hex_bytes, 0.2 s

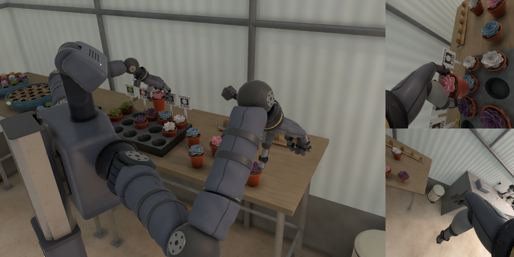R 183 486 702, 0 100 0, 80 0 59, 96, tips 15 -12 123, 21 106 124, 4 106 125, -13 107 122, -28 104 102. L -209 692 1548, -4 96 27, -99 1 -15, 62, tips 15 -8 124, 23 -85 125, 6 -86 125, -10 -43 56, -22 -42 51. Base. Camera 875, -3 49 87, 100 6 0

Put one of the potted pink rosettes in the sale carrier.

80080080080080080000080080080080080080080080080080080080080080080065F9AE86F8047E9802814800800800800800800800800800800800800800800800800800800
